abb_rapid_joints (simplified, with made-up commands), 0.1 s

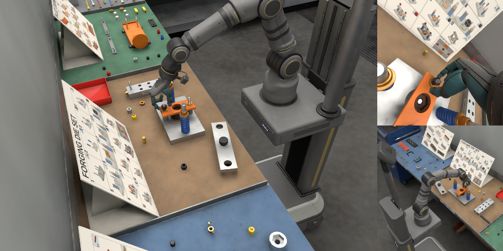R joints -3 16 -6 100 0 38 5, 528 -12 92, -19 3 -98, 97 -13 -19, 17, tips 13 19 104, 13 60 106, 6 37 62. Torso joints 520. Base. Camera 707 864 825, -21 -70 -69, -94 34 -5
MoveAbsJ [-2.5,16.1,-5.8,100.1,-0.4,37.8,5.5], v10, fine, tool0;
g_MoveTo 16.5;
Set_thumb [12.5,19.2,104.5];
Set_index [12.7,59.9,105.7];
Set_middle [5.7,36.8,62.4];
Set_torso [520.4];
Set_base [0.0,0.0,0.0];

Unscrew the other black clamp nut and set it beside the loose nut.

MoveAbsJ [-19.1,19.4,-18.1,96.5,-18.4,48.0,58.0], v800, fine, tool0;
g_MoveTo 16.4;
Set_thumb [12.3,19.1,104.5];
Set_index [12.6,59.8,105.6];
Set_middle [5.6,36.9,62.6];
Set_base [0.1,0.0,0.0];
